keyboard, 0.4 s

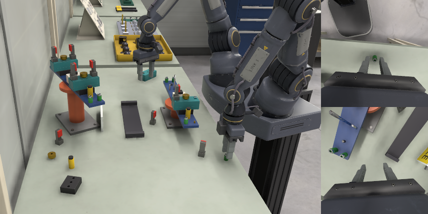R -39 565 1405, 0 100 0, -72 0 -69, 52. L 256 654 975, 0 100 0, 17 0 -99, 29. Base. Camera 1536, 2 45 89, 100 -4 0

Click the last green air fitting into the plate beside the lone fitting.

L> f1 x29
